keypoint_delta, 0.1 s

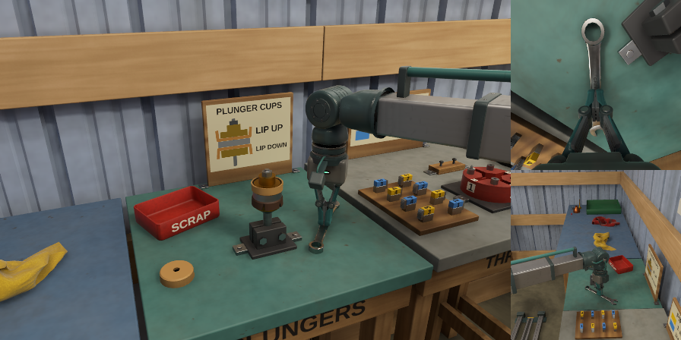R 134 390 688, 0 100 0, -94 0 33, 0. Camera 401, -1 38 92, 100 2 0

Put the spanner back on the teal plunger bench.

R500484500500500500500500500
